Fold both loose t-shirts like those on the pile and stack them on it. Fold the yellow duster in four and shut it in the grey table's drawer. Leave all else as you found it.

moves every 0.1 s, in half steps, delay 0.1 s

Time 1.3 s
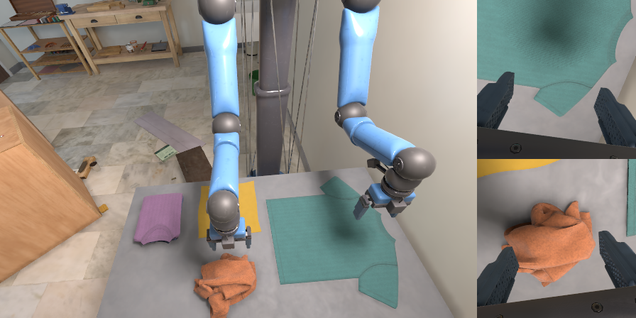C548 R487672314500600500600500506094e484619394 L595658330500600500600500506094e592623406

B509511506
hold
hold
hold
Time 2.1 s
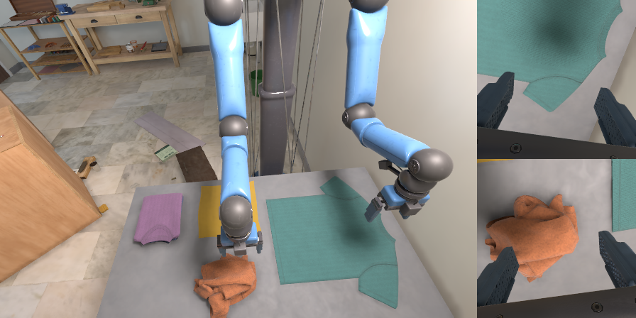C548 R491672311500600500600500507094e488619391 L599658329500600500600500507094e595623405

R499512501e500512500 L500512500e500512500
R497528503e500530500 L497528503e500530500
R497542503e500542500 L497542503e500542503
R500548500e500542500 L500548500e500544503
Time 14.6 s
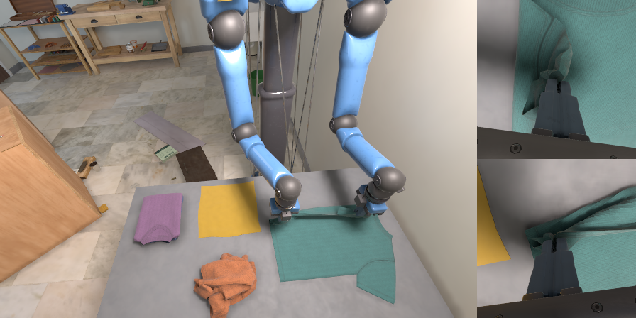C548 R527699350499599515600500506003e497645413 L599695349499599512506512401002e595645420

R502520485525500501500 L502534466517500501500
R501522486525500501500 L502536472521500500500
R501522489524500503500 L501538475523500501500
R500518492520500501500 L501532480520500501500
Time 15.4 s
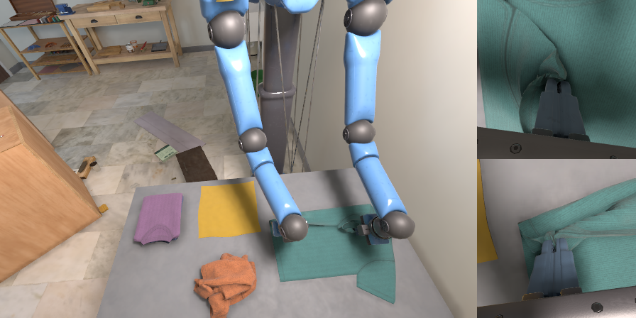C548 R528707345497590543600500506003e503635394 L600708340498594535505535406002e596635398

hold
hold
hold
R500494503
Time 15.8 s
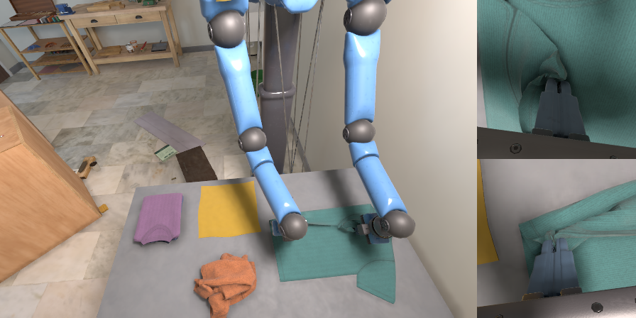C548 R528707346497591542600500506003e503635394 L600708340498594534505534406002e596635398

R498486507497500500500
R498480513493500498500
R496478517492500500500
R498478518492502500500
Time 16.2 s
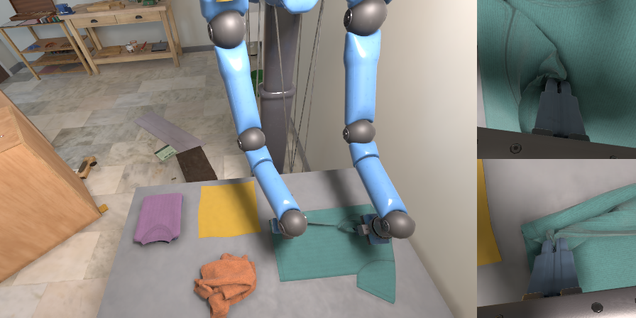C548 R527703348498592539600500506003e501639400 L600708340498594534505534406002e596635398

R496482520492500500500
R496486522494500500500
R497486524494500500500
R496490520494500500500
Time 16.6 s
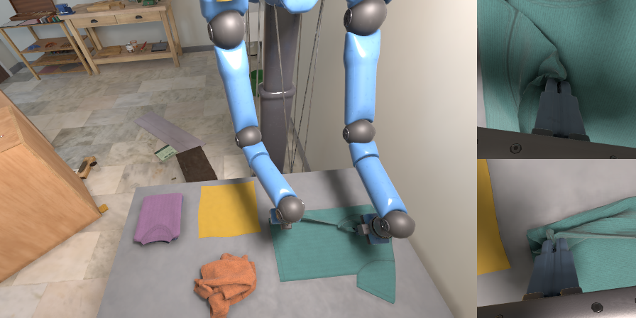C548 R527700352498594534600500506003e498643408 L600708340498594534505534406002e596635398

R498494515496500501500
R498496510
hold
hold
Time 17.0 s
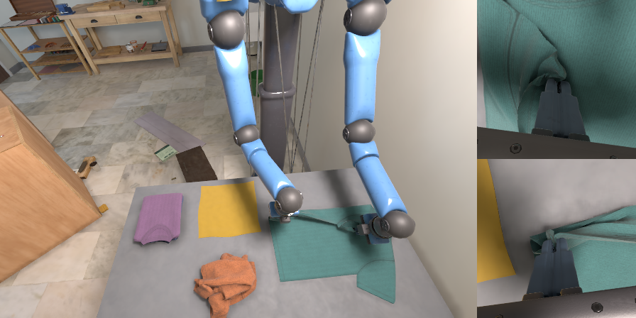C548 R526698355498595531600500506003e497644411 L600708340498594534505534406002e596635398

hold
R500500500
hold
R500500500
hold
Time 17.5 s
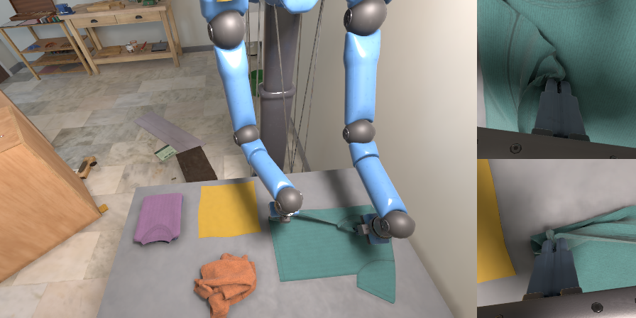C548 R526699355498595531600500506003e497644411 L600708340498594534505534406002e596635398

R500500500
hold
hold
R501500501500500500517 L500500500500500500512
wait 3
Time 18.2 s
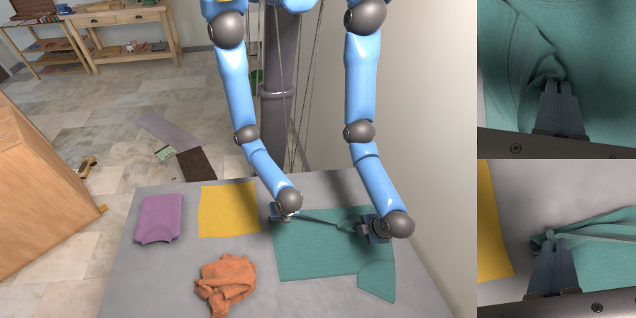C548 R526699355498595531600500506009e498644411 L600708340498594534505534406006e596635398

hold
hold
R500498500500500500518 L500498500500500500510
hold
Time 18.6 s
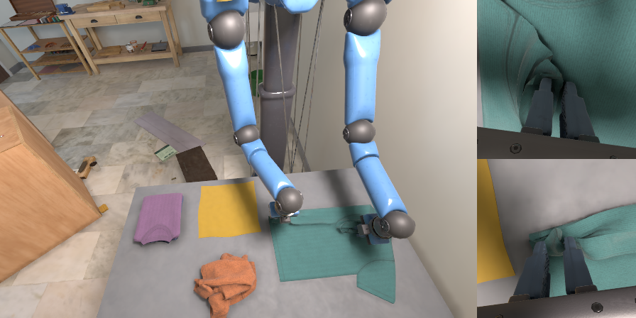C548 R526699355498595531600500506035e498644411 L600708340498594534505534406024e596635398

hold
R500500500
L499500501
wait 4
R498492489494500500500 L502498485494500500500
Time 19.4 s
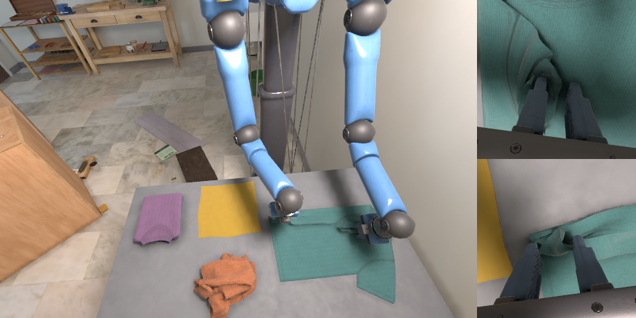C548 R526699355498595531600500506038e498644411 L600708340498594534505534406024e596635398

R497484476487500498500 L502498469487500498500
R496480460482498498500 L501496456485498498500
R496480447480498499500 L501494450482498498500
R493480439480500499500 L502492455480500499500
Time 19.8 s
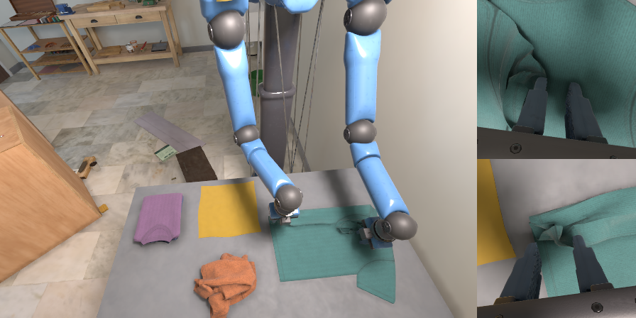C548 R526695346499598519600499507038e498643409 L600707331499597524507524403024e596633396

R491484436482500500500 L501492462483502499500
R491490436483500499500 L502490466486500499500
R494496436483500499500 L502488466486500499500
R496498436483500499500 L503482465486500499500
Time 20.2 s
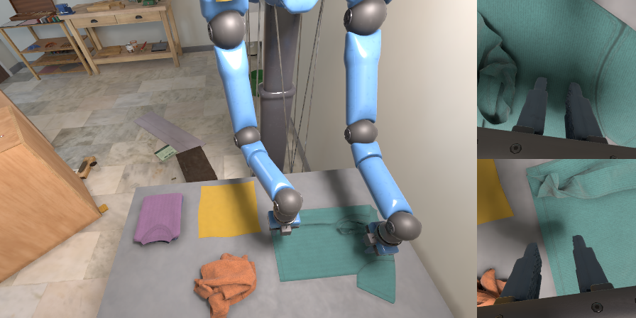C548 R524693332500600506600500507038e498641404 L601705323500599512506512401024e596633395

R496498436484500501500 L502474463487500501500
R498500438486500499500 L502466463489500499500
R501502438486500499500 L502462466489500499500
R501502448486500499500 L502466472492500500500
